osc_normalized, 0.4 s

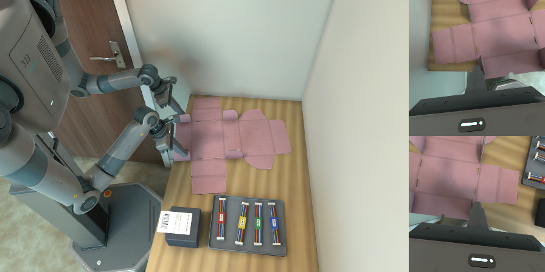R 448 27 847, 41 -3 -91, -9 -100 -1, 0. L 450 268 839, 42 -6 -90, -11 -99 1, 0. Base. Camera 512 -639 1794, 3 62 -78, 99 -11 -5

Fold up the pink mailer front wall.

[0.444, 0.026, -0.024, -0.020, -0.145, 0.002, 0.08, -0.435, -0.133, -0.104, -0.073, -0.332, -0.146, 1.00, 0.000, 0.000, 0.000]
